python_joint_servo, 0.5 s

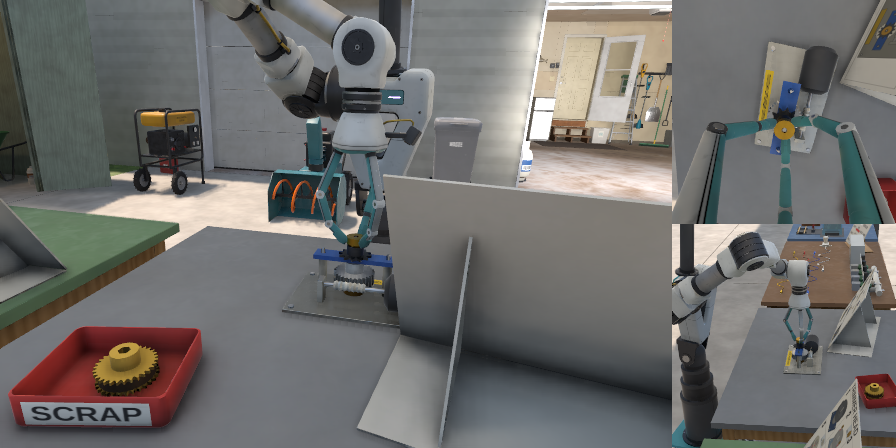R joints 136 11 -114 120 118 -61 103, 451 71 106, 0 0 -100, 98 -17 0, 26, tips 0 -19 198, 18 8 199, -14 12 198. Torso joints 246. Base. Camera 1068 274 340, -89 -34 -31, -37 93 3
arm.servo_j([2.373, 0.195, -1.995, 2.100, 2.065, -1.062, 1.804])
arm.gripper.move(0.026)
arm.move_thumb(0.000, -0.019, 0.198)
arm.move_index(0.018, 0.008, 0.199)
arm.move_middle(-0.014, 0.012, 0.198)
torso.move(0.246)
base.move(0.000, 0.000, 0.000)

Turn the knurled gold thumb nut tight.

arm.servo_j([2.379, 0.193, -2.001, 2.101, 2.071, -1.054, 1.830])
arm.gripper.move(0.011)
arm.move_thumb(0.001, -0.002, 0.193)
arm.move_index(-0.010, 0.001, 0.189)
arm.move_middle(0.000, -0.011, 0.189)
